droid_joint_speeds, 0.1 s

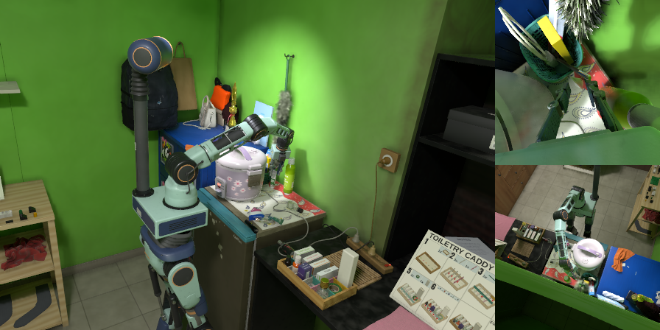R joints 4 64 36 56 -17 53 -50, 711 229 108, 14 34 -93, 93 -36 1, 36. Torso joints 442. Base. Camera -550 -1229 920, 55 75 -38, 82 -56 8

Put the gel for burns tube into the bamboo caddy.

[0.00, -0.02, 0.00, 0.06, 0.00, -0.04, 0.02, 0.74, 0.000, 0.000, 0.000, 0.00]
